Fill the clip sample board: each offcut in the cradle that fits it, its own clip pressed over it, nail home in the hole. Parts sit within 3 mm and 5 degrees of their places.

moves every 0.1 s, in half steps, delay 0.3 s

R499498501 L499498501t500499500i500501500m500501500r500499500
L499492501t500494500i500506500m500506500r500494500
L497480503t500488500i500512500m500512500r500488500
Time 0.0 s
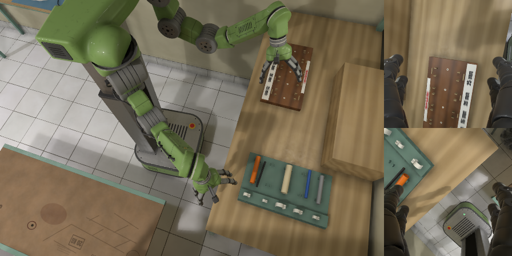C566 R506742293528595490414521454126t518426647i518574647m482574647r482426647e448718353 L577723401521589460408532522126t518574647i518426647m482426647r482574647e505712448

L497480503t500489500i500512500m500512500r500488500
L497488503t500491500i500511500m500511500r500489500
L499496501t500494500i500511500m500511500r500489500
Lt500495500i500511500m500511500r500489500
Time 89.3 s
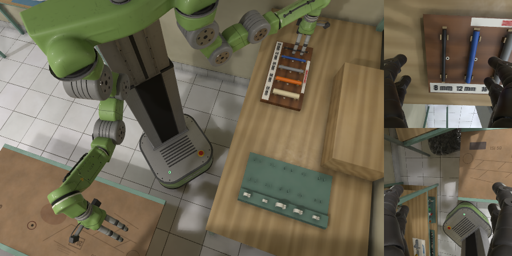C566 R406741259513595473406521528126t518426647i518574647m482574647r482426647e407717344 L619752471501600500469500405115t518564647i518433647m482434647r482566647e548691438

L511490390495500491500t500495500i500511500m500511500r500488500
L511488390495502491500t500493500i500511500m500511500r500488500
L505490390495502491500t500492500i500511500m500511500r500488500
L502490390496500490500t500492500i500512500m500511500r500488500
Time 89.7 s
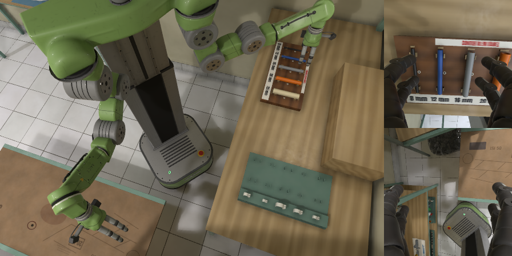C566 R406741259513595473406521528126t518426647i518574647m482574647r482426647e407717344 L622750450508600498469501405093t518556647i518447647m482447647r482551647e543694428

L500492390496500490500t500491500i500512500m500512500r500488500
L497492390495500491500t500491500i500512500m500512500r500488500
L494492390495502491500t500491500i500512500m500512500r500488500
L493492391496502490500t500489500i500513500m500513500r500489500
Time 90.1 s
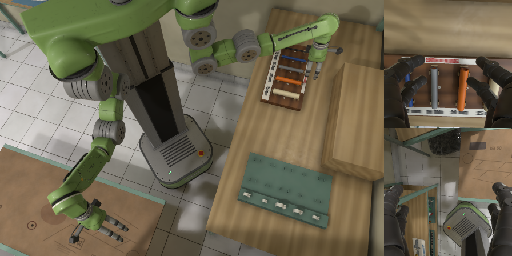C566 R406741259513595473406521528126t518426647i518574647m482574647r482426647e407717344 L624749427515599496468501405071t518547647i518460647m482460647r482537647e539695418

L490492391496500490500t500488500i500507500m500506500r500495500
L487492391496500490500t500488500i500506500m500506500r500496500
L484494391495500491500t500488500i500504500m500504500
L481496391493502490500t500496498i500510497m500511497r500490497
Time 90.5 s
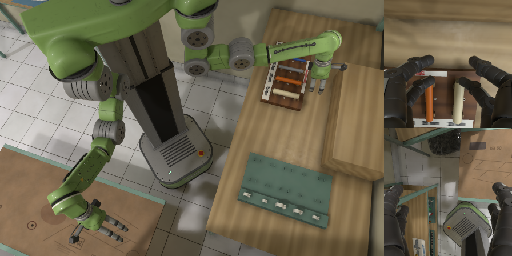C566 R406741259513595473406521528126t518426647i518574647m482574647r482426647e407717344 L623747404521597494468501405046t518536647i518474647m482473647r482524647e534697410

L478496391496502490500t500499500i500501500m500502500r500499500
L477496392496502490500t500499500i500501500m500501500r500499500
L474494392496500490500t500490498i500510497m500510497r500491497
L471498395493500490500t500498500i500498500m500498500r500502500
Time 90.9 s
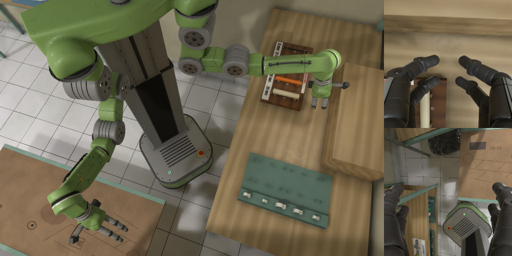C566 R406741259513595473406521528126t518426647i518574647m482574647r482426647e407717344 L621746381528596491468500405025t518522646i518481647m482481647r482519646e529698404

L468498395495500489500t500499501r500503501
L466498395496502490500i500493502
L463496395496502490500
L460498394495502491500
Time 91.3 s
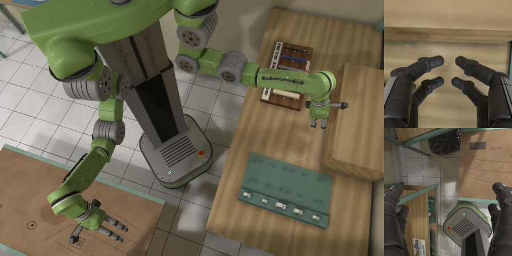C566 R406741259513595473406521528126t518426647i518574647m482574647r482426647e407717344 L616745358535593489468501405013t518517645i518487645m482487645r482513644e525699398

L457502397496500490500
L456500399495500489500
L451502400495502489500
L448500403495502489500
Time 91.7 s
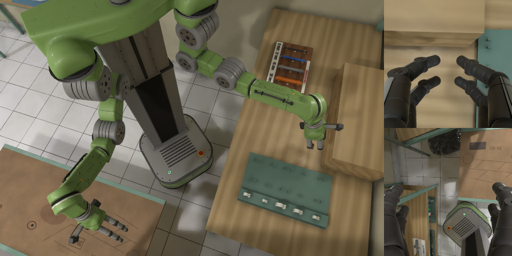C566 R406741259513595473406521528126t518426647i518574647m482574647r482426647e407717344 L610745339540590487467501406022t518519647i518481647m482481646r482519647e522700391

L446502403495500489500
L444502404495500489500
L440504405495502489500
L438504407495502489500
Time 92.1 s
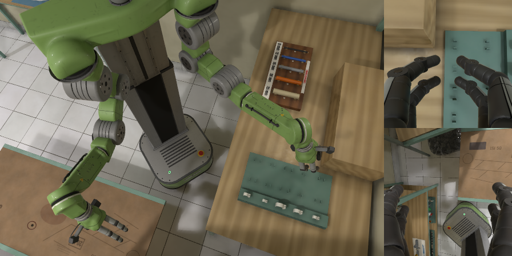C566 R406741259513595473406521528126t518426647i518574647m482574647r482426647e407717344 L599746315548586484467501406022t518519647i518481647m482481646r482519647e519701383

L436506409495502489500
L435504412495502489500
L444504427495502491500
L456502442496500493500
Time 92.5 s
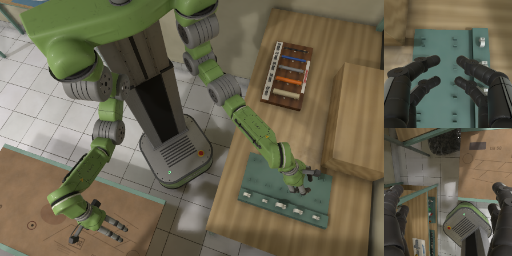C566 R406741259513595473406521528126t518426647i518574647m482574647r482426647e407717344 L589746297554582481466501406022t518519647i518481647m482481646r482519647e516701374

L474502467
L489500488
hold
hold
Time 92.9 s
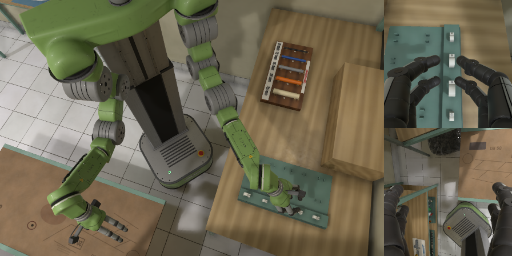C566 R406741259513595473406521528126t518426647i518574647m482574647r482426647e407717344 L576748279560577479466501406023t518519647i518481647m482481646r482519647e512700365

hold
hold
hold
L503500503
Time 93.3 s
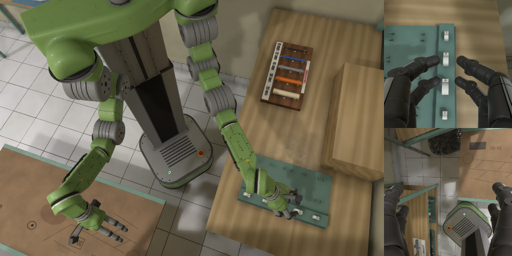C566 R406741259513595473406521528126t518426647i518574647m482574647r482426647e407717344 L575748277560577479466500406023t518519647i518481647m482481646r482519647e511700363

hold
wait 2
Re503490503 L504520507e501498501
L505542509499500499500
L505556509
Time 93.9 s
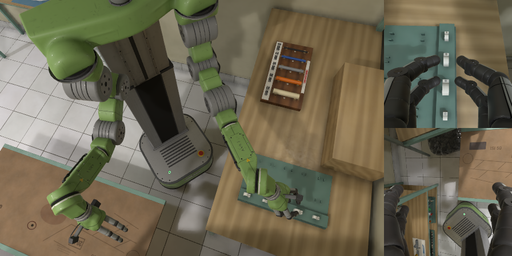C566 R406741259513595473406521528126t518426647i518574647m482574647r482426647e407717344 L575748277560577478466500406023t518519647i518481647m482481646r482519647e512700363

L503556506
L503542503
L500528503
hold
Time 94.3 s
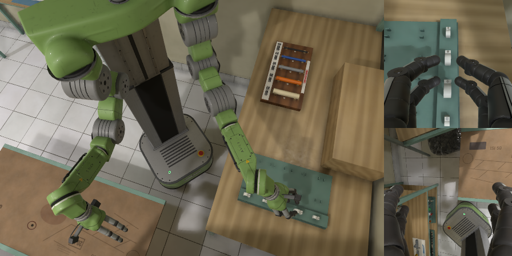C566 R406742259513595473406521528126t518426647i518574647m482574647r482426647e407715345 L576755278561576478466500406022t518519647i518481647m482481646r482519647e512702364

L500502503
hold
hold
L499498501t500496500i500503500m500502500r500497500
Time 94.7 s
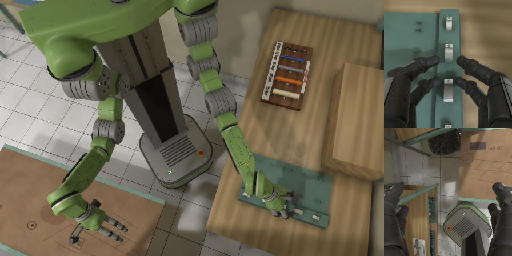C566 R406741259513595473406521528126t518426647i518574647m482574647r482426647e407715345 L577762278561576478466500406022t518519647i518481647m482481646r482519647e512704364

L497498500t500494500i500505500m500504500r500495500
Lt500494500i500505500r500495500
Lt500494500i500505500m500504500r500495500
Lt500494500i500505500m500504500r500495500
Lt500494500i500505500m500504500r500495500
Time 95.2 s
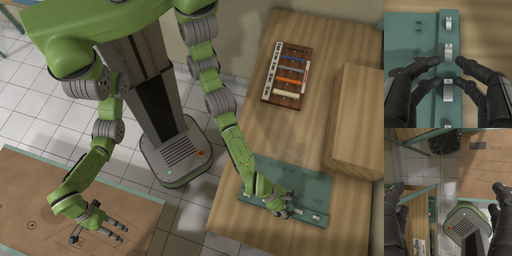C566 R406741259513595473406521528126t518426647i518574647m482574647r482426647e407715345 L576762278561576478466500406017t518516647i518483647m482482646r482517647e512704364

Lt500494500i500505500m500499500r500499500
Lt500495500i500505500m500499500
L500500503i500505500r500500499
Lt500498499i500502499m500503499r500496499
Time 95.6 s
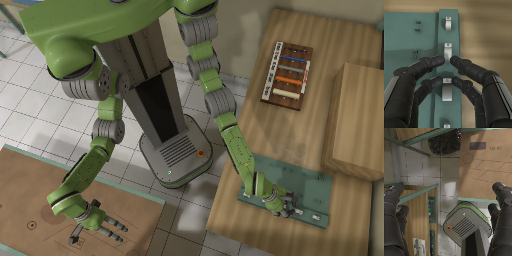C566 R406741259513595473406521528126t518426647i518574647m482574647r482426647e407715345 L576762278561576478466500406006t518510647i518488647m482485647r482513647e512704364

Lt500495497i500506497m500508497r500491497
Lt500496498i500505497m500506498r500492498
Lm500506498
Lr500494498
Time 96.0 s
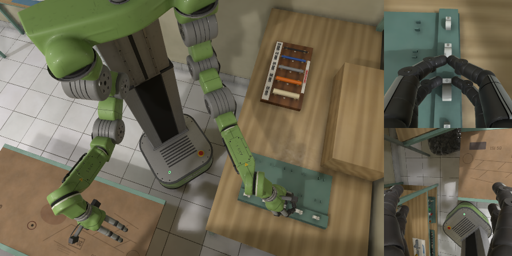C566 R406741259513595473406521528126t518426647i518574647m482574647r482426647e407715345 L576762278561576478466500406000t518505647i518492647m482484647r482513647e512704364

hold
L500498503
L500492503
L500484503
L500476503
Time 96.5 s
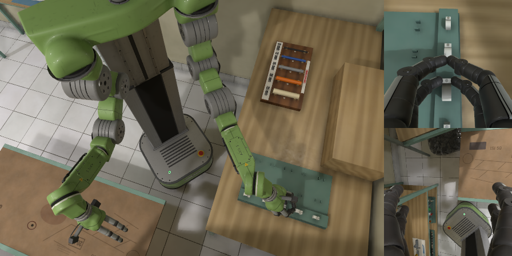C566 R406741259513595473406521528126t518426647i518574647m482574647r482426647e407715345 L576762278561576478466500406000t518504647i518492646m482485646r482512647e512704364

L500474503
L500468503t500497498i500504498
L500466503
L501474501t500498498
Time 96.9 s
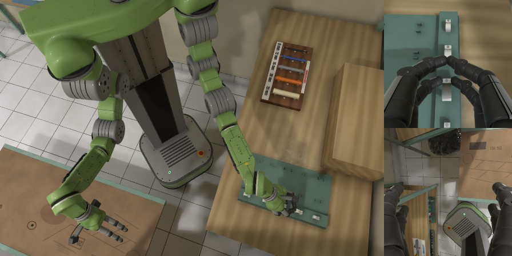C566 R406741259513595473406521528126t518426647i518574647m482574647r482426647e407715345 L576759278561576478466500406000t518504647i518492646m482485646r482512647e512703364

hold
hold
hold
L503474506
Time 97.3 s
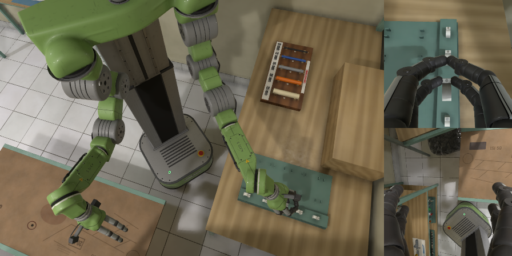C566 R406741259513595473406521528126t518426647i518574647m482574647r482426647e407715345 L576753278561576478466500406000t518505646i518492646m482485646r482512647e512701364

L508452514500506500500
L527452537500518500500
L550474563500530500500
L561486578500536500500
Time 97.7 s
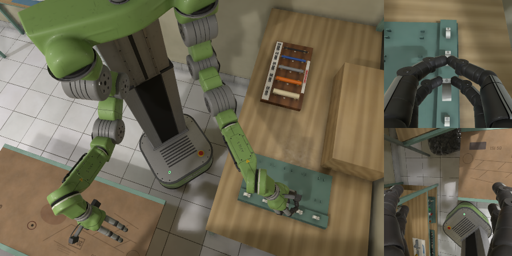C566 R406741259513595473406521528126t518426647i518574647m482574647r482426647e407715345 L576753278561576478466500406000t518505646i518492646m482485646r482512647e512701364

L563488581500538500500
L558488583500538500500
L553490585500538500500
L545492590500538500500
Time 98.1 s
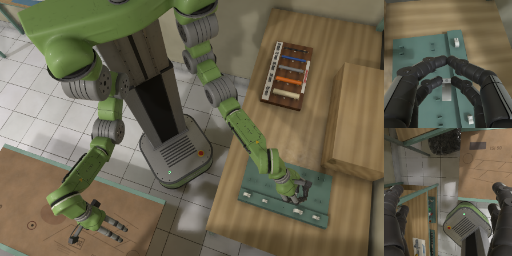C566 R405741259514595473406521528126t518426647i518574647m482574647r482426647e407715345 L585745288556576467450500414000t518505646i518492646m482485646r482512647e513703377

L542494596500540500500
L536496601500540500500
L532496605500538500500
L523496608501538499500i500503498
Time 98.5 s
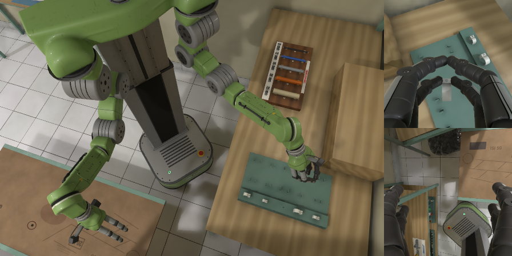C566 R406741259513595473406521528126t518426647i518574647m482574647r482426647e407715344 L595743305545576453428500430000t518505646i518492646m482485646r482512647e515704390

L517500608503538500500
L512500608501536501500i500503499
L509502611501536501500
L503504610501536501500
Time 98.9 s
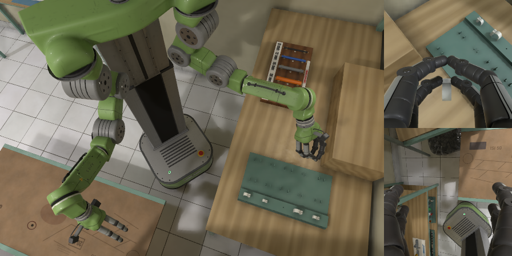C566 R406741259513595473406521528126t518426647i518574647m482574647r482426647e407715344 L601742323533576444414500449000t518505646i518492646m482485646r482512647e516705400

L499506612501534501500
L493506612503534500500
L490506612503534500500
L486506610501534501500
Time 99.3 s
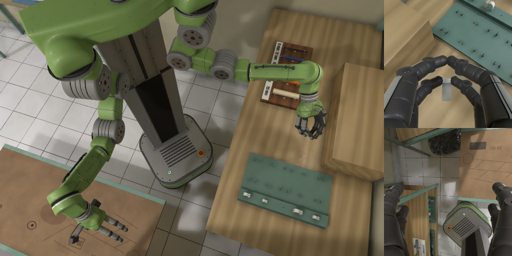C566 R406741259513595473406521528126t518426647i518574647m482574647r482426647e407715344 L603742345518576437404500473000t518505646i518492646m482485646r482512647e519704406

L483508610503532503500
L479510608503532503500
L476510608503532503500
L476512608501532501500
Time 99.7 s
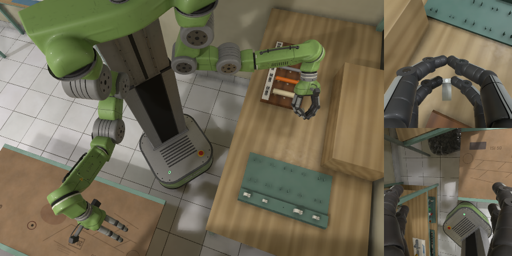C566 R406741259513595473406521528126t518426647i518574647m482574647r482426647e407715344 L601743370501576435400501499000t518505646i518492646m482485646r482512647e523701412

L477514603503530500500
L480518580504524502500
L485520556504516502500
L492516530503510503500
